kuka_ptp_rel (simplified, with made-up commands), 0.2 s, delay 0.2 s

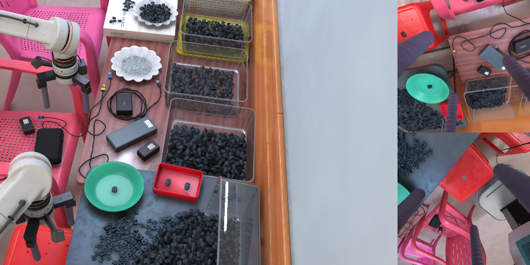R joints 121 16 85 77 75 125 -162, 592 10 173, 0 0 -100, 0 -100 0, 116. L joints 151 58 45 88 -17 -127 66, 559 440 173, 0 0 -100, 0 100 0, 116. Torso joints 389. Camera 871 -554 1327, 5 63 -78, 99 6 12

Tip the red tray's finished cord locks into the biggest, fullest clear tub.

L: PTP_REL {A1 -3.94, A2 -1.10, A3 3.36, A4 -1.16, A5 -5.63, A6 4.69, A7 -7.67}
L: GRIP(57.1)
